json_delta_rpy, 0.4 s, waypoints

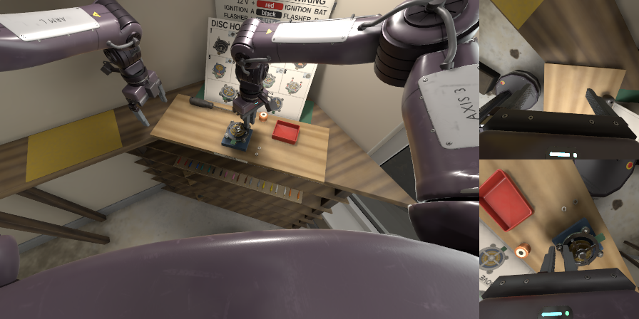R 566 -79 84, 0 0 -100, -60 80 0, 15. L 625 248 114, 0 0 -100, 92 -39 0, 110. Base. Camera 125 -5 590, 50 -5 -86, -9 -100 0

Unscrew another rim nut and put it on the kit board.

{"right": {"position": {"x": -0.4, "y": 1.0, "z": -7.3}}, "left": {"position": {"x": 0.3, "y": 0.3, "z": -0.2}}}
